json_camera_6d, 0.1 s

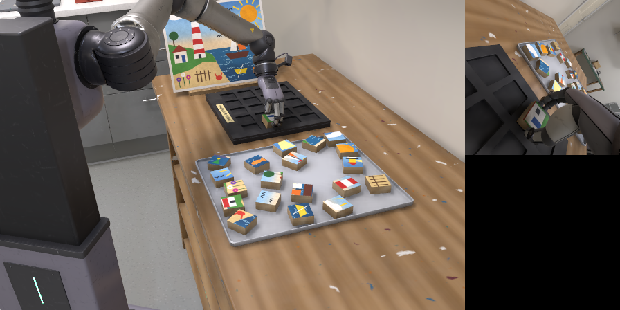R 110 -101 1291, -6 83 55, 30 54 -78, 39, tips 13 12 104, 20 64 105, 5 64 105, -9 36 47. Base. Camera 610, -5 -86 -51
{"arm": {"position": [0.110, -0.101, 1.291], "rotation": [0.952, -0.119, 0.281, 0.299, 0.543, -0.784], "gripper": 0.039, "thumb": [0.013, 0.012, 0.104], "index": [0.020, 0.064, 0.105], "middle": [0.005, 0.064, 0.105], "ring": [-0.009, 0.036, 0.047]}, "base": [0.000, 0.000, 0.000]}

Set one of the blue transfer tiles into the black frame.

{"arm": {"position": [0.110, -0.097, 1.294], "rotation": [0.953, -0.184, 0.240, 0.300, 0.474, -0.828], "gripper": 0.024, "thumb": [0.014, 0.028, 0.102], "index": [0.019, 0.057, 0.104], "middle": [0.005, 0.056, 0.103], "ring": [-0.009, 0.036, 0.047]}, "base": [0.000, 0.000, 0.000]}
